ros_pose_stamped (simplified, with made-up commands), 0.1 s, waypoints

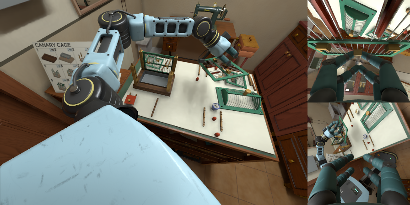R 512 -184 401, 0 67 -74, 4 -74 -67, 21, tips 19 -19 131, 19 18 131, -19 18 131, -19 -19 131. L 639 165 245, 60 -59 -55, 57 79 -22, 11, tips 19 11 130, 19 -16 130, -19 -5 130, -19 4 130. Base. Head 51 57. Camera 98 55 538, 33 42 -84, 78 -62 0
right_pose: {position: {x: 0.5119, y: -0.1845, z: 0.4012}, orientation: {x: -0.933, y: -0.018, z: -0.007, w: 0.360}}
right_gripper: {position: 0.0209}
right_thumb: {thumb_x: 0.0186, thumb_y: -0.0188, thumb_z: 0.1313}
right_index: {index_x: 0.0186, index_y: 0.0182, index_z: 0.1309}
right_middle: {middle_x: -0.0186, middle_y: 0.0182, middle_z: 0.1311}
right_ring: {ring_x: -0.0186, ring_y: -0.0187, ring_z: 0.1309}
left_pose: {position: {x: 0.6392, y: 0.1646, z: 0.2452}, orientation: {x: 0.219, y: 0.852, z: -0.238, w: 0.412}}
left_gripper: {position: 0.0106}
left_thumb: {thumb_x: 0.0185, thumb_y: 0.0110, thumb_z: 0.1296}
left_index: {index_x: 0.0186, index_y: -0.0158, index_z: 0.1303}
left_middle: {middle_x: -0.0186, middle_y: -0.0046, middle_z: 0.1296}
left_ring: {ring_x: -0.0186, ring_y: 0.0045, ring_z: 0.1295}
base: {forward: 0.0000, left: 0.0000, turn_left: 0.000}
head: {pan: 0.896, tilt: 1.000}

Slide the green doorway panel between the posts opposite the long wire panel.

right_pose: {position: {x: 0.5103, y: -0.1729, z: 0.4026}, orientation: {x: -0.926, y: -0.006, z: -0.001, w: 0.379}}
right_gripper: {position: 0.0211}
right_thumb: {thumb_x: 0.0186, thumb_y: -0.0180, thumb_z: 0.1307}
right_index: {index_x: 0.0186, index_y: 0.0183, index_z: 0.1313}
right_middle: {middle_x: -0.0186, middle_y: 0.0185, middle_z: 0.1312}
right_ring: {ring_x: -0.0186, ring_y: -0.0184, ring_z: 0.1315}
left_pose: {position: {x: 0.6198, y: 0.1142, z: 0.2702}, orientation: {x: 0.290, y: 0.806, z: -0.296, w: 0.423}}
left_gripper: {position: 0.0000}
left_thumb: {thumb_x: 0.0186, thumb_y: -0.0177, thumb_z: 0.1118}
left_index: {index_x: 0.0186, index_y: 0.0280, index_z: 0.0973}
left_middle: {middle_x: -0.0186, middle_y: 0.0342, middle_z: 0.0938}
left_ring: {ring_x: -0.0186, ring_y: -0.0342, ring_z: 0.0946}
base: {forward: 0.0000, left: -0.0001, turn_left: -0.001}
head: {pan: 0.894, tilt: 1.000}
